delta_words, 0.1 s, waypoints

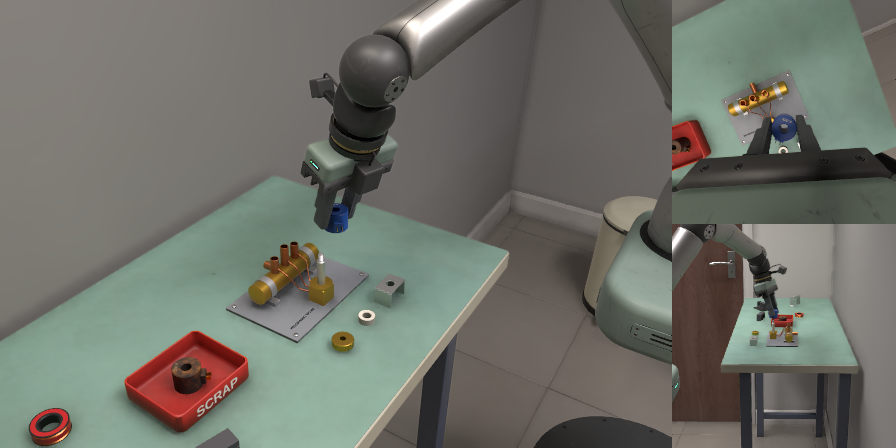R 0 437 748, -19 95 25, 79 0 62, 33. Camera 560, 0 52 86, 100 0 0

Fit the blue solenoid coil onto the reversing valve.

R left 16 down 3 near 25 ccw 34 close 6
